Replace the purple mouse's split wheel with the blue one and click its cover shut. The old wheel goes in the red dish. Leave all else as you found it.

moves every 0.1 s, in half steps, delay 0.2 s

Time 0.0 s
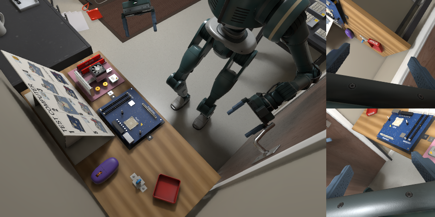C561 R491663426522555420405532496110e486653542 L590691340429558459568538437110e685685405

hold
R499500498 L496498506497504504500
R500502496500500500467 L489494519495508507460
R498504492 L478486538487516515460
R498506487502502499500 L468480556481526525460
R498508483504502498500 L467476563479526530460
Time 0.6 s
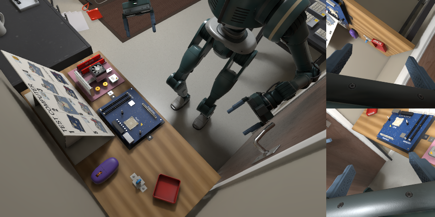C561 R491664425522555420405532496097e486654541 L588690343425553461563539433097e686685407

R497510481503502496500 L470476562480522532460
R496512479504504496500 L475478557484516535460e514490547
R495512476506504495500 L479482548490510534460e511492539
R497514472508504494500 L482488540498506532460
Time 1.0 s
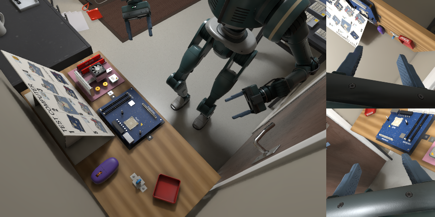C561 R490666421522556420406534498077e485657537 L581685356409529470540540417061e688685418

R496516469511506495500 L483492533503504532460
R497518462514508493500 L483496529512500537462
R497520454518510491500 L481498525523498542500
R497522448521512492500 L480500519534498546500
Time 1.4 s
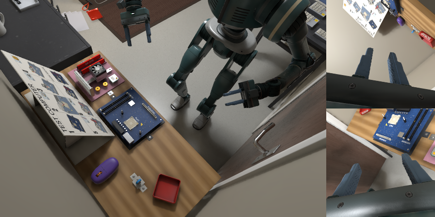C561 R489669415521561424407538505077e483662528 L578682365404504473526548416025e688686428

R498522443521514494500 L479504508543496546500
R500520442522516496500 L482510495546494544500
R500518446521516498500 L486512485549494540500
R501516448521516501500 L487516478552494537500
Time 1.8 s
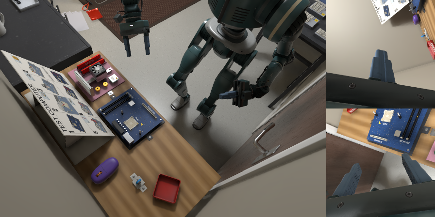C561 R489674403518571433411541519077e480665511 L573682367408480468506575434000e672695444

R501514448520516504500 L487520469555490535500
R500514451518518505500 L488524463556488532500
R502512454516518505500 L490526458557488530500
R503512456515518508500 L489530456558488527500
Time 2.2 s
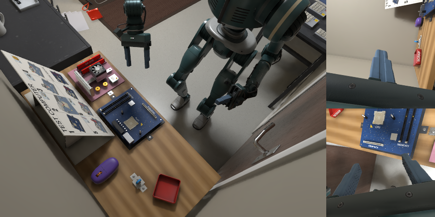C561 R489677391510582443414536536077e480663493 L570685361417471452485594469000e660699450

R501510457513518509500 L489534456560486526500
R501510457512516510500 L487538460560484522500
R500510460512516510500 L484540463561486519500
R501508462510516511500 L482540469560486517500
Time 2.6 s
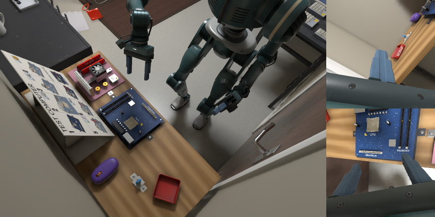C561 R489680382497588452418526551077e482660479 L567692352428481433466593510000e655702448

R501508462508516512500 L480540474561488514500
R502510463506516513500 L476538487562490512500
R503510465504516512500 L472536498563494509500
R503510465504514512500 L467528514565498506500
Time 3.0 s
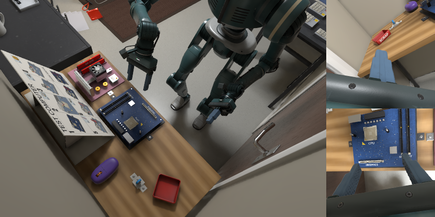C561 R489682373484590460424515563077e486657467 L563701345435506424452575546000e656704437

R503510465504512512500 L463522529566502503500
R504512467502512513500 L461512548564508499500
R505514469499512512500 L463502565561516497500
R506514468499510512500 L468490579557522494500
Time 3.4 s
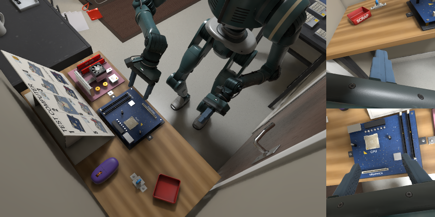C561 R490684365472589465430506571077e491654457 L555706350435539435450541576000e655706423

R507514470499508512500 L472478588552528492500
R506512477500506509500 L480476577541526493500
R504508485 L488484553527518496500
R503504492499502503500 L494490528514510497500
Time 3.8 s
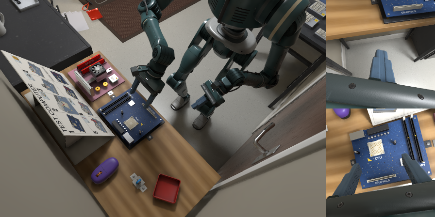C561 R492688358462586467435501576077e497653450 L549703367429563469467509594000e649706412

hold
L498500501502500499500
hold
hold
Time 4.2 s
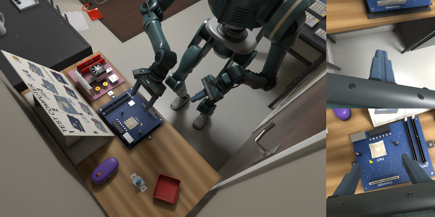C561 R492688357460586467436500577077e500653448 L548702372429567479473501596000e646706408

B504500501
B513501503
B525502506
R496504497 B537504509
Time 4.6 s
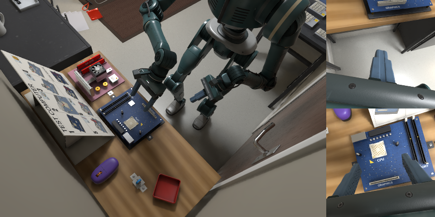C561 R492688356460585467436500577077e499653447 L547702372429567479472500596000e645706408

B548505512
B556505514
B560505515
B562506515
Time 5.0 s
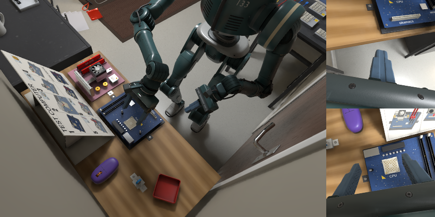C561 R484688338461585466433500575077e491653433 L540702356429567477469500595000e638706397

B561506515
B558506514
B552505512
B542504510
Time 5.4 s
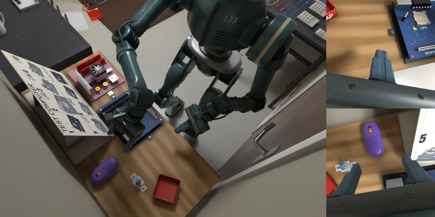C561 R474688311463586464430500571077e476653406 L528702331431567474465500594000e625706377

B531503508
B520502505
hold
hold
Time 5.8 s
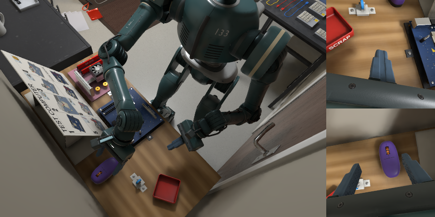C561 R468689294464586463428500569077e466653386 L522702315431567472462500593000e616706362

hold
hold
hold
hold
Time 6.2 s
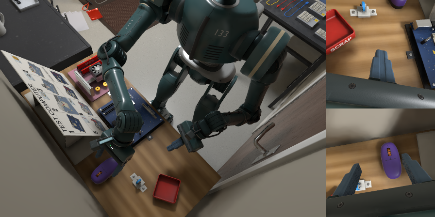C561 R468688294464586463428500569077e466653385 L522702315431567472462500593000e615706361

hold
R494518500500500500493
R487540500502500499500
R479564501
R475578501501498497500
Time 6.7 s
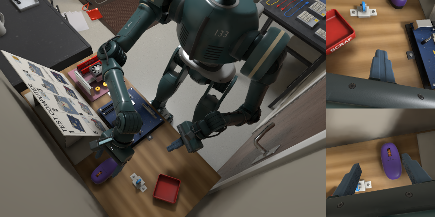C561 R467690293464586463428500569076e465653385 L522702315431567472462500593000e615706361

R472584500
R473578495501500497500
R477564489
R483550487
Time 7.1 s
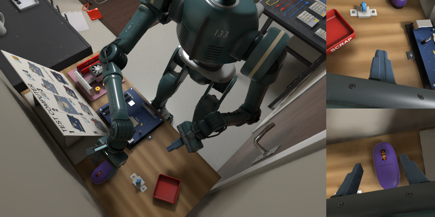C561 R462706293466587464428500569070e466659387 L521702315431567472462500593000e615706361

R490530489
R493514492500500500460
R498506494500500500460
R499502498500500500460
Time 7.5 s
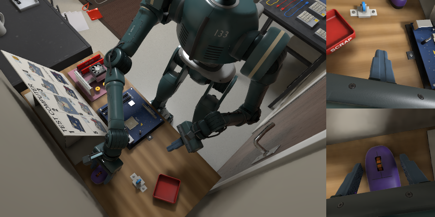C561 R458717291466587464428500569070e470662385 L522702315431567472462500593000e615706361

R500500500500500500460
R500500500500500500490
R501492502500500500490
R508484504500502500490
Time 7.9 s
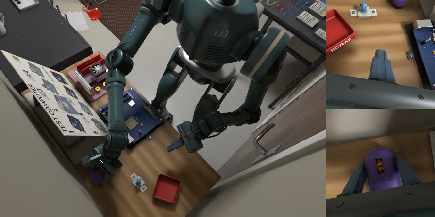C561 R457718290466587464428500569055e471662384 L522702315431567472462500593000e615706361

R527476509500508500500e490490502
R551474517500516500500e494490500
R572482527500522500500e505498496
R585492533500526500500e513496489
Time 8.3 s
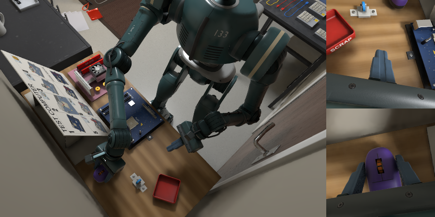C561 R462714292465587466431500572055e470661385 L521702315431567472462500593000e615706361

R592498535500528500500e524500485
R592500535502530499500e533498479
R589506533502528499500e536494476
R579512531500524500500e532488478
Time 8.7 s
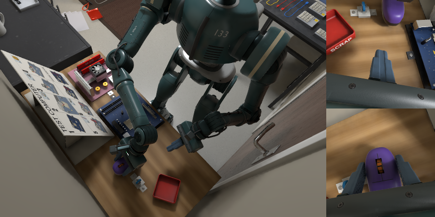C561 R480712299458587473446500584055e472660383 L521702315431567472462500593000e615706361

R557518522500518500500e531496485
R537522514500512500500e526506490
R518520508502506499500
R507512502499502498515
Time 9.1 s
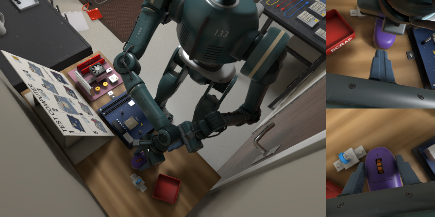C561 R495716305454587481461500592055e479659379 L522702315431567472462500593000e615706361

R500506500
R498502501500500500500
hold
R500500500502500499500
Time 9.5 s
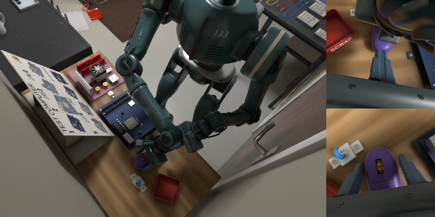C561 R497718306454587481463500593070e481660379 L522702315431567472462500593000e615706361

R500500500502500495500
R502498499504500488500 L497500499
R500496500509500478500 L482498496
R500494500512500470500 L465496492
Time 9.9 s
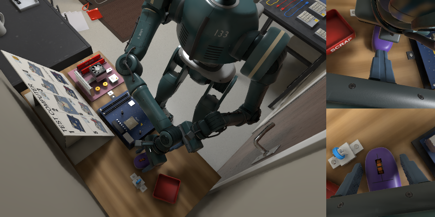C561 R497718306457588483463500593070e481660379 L521702315431567472462500593000e615706361

R502494499512500468500 L452494486
R503494501512500468500 L446494486
R503494501514500467500 L456494491
R501494502512500470500 L475496494
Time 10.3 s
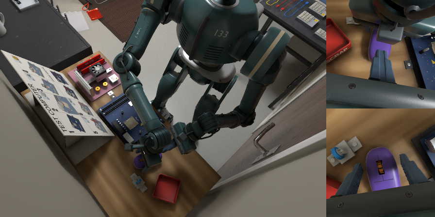C561 R497717306477597491463500593070e479659379 L513701312431567472462500593000e608706358

R503494501508500476500 L490498495
R502496499506500483500
R500498500
R500498500501500497500
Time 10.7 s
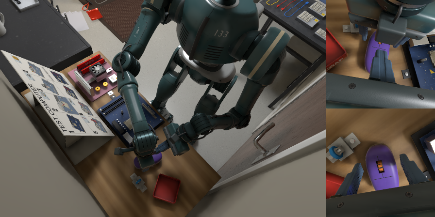C561 R497715306498600499463500593070e478659379 L508700311431567472462500593000e602706355

hold
R500500500
L497500499501498502500
R500506500 L490506495498498507500
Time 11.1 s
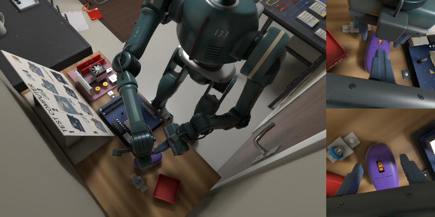C561 R497715306500600500463500593070e479658379 L508700311431567472462500593000e602706355

R500512500500498500500 L479512490495500515500
R500514500 L467516485491500522500
R500514500 L458518479489500528500
L456518480488500526500
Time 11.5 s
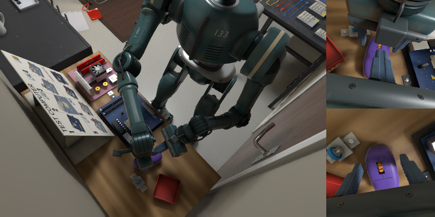C561 R498717306500600500462500593070e479659379 L505702310426561470462500592000e602707357

L460516483490500521500
L472512489494500513500
R500500500500498500460 L487510494
R500500500500498500460 L497508499
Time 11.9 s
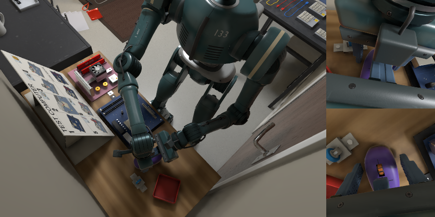C561 R498718306500600500462500592070e480659379 L496706306417545466462500592000e602707361

R500500500500500500460 L500506500
R500500500500502500460 L501508502
R500500500500500500490 L503510501
R500498500500500500490 L505514502
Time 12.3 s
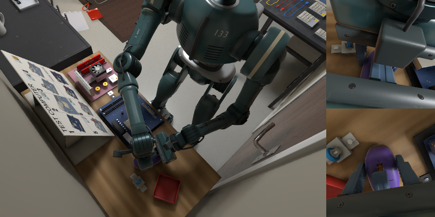C561 R498718306500600500461500592055e480659379 L495707305417544466462500592000e602707361

R500496500500500500490 L507520502
R500492500 L507524502
R500486500 L507526502
R500486500 L505526502
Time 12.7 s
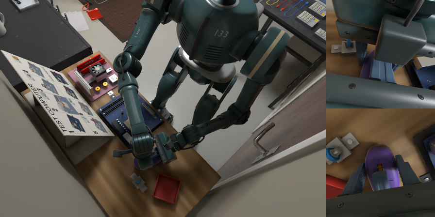C561 R498718306500600500461500592055e480659379 L495707305416541465462500592000e603707361

R499484498
hold
L505524502
L505514502
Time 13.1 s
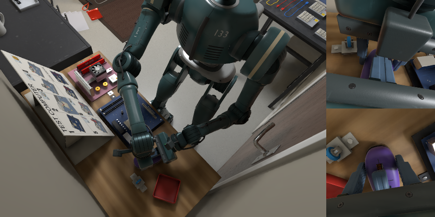C561 R497717306500600500462500592055e479659379 L495707305415540465462500592000e604708362

R501486497 L507498502
R501482497 L508476504504500492500
R497482499 L508458505504500492500
R496480501 L519450510504500492500
